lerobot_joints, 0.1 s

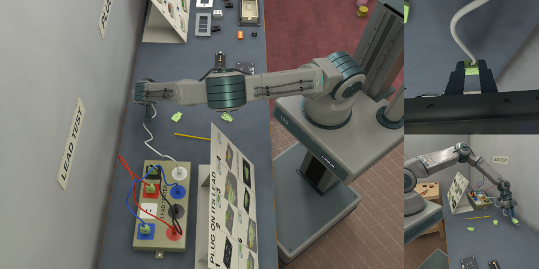R joints 11 71 -46 85 15 34 -102, 446 -474 60, -30 -48 -83, 86 -52 -1, 20. Torso joints 597. Base. Camera 844 381 1238, -32 -44 -84, -80 60 -1
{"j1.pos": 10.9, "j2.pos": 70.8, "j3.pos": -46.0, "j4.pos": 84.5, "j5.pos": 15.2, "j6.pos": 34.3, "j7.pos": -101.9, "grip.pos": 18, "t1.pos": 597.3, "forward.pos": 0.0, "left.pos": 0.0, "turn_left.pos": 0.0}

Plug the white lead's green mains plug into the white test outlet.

{"j1.pos": 11.6, "j2.pos": 69.3, "j3.pos": -45.0, "j4.pos": 85.0, "j5.pos": 15.3, "j6.pos": 34.7, "j7.pos": -103.0, "grip.pos": 1, "t1.pos": 597.4, "forward.pos": -0.1, "left.pos": 0.0, "turn_left.pos": 0.0}
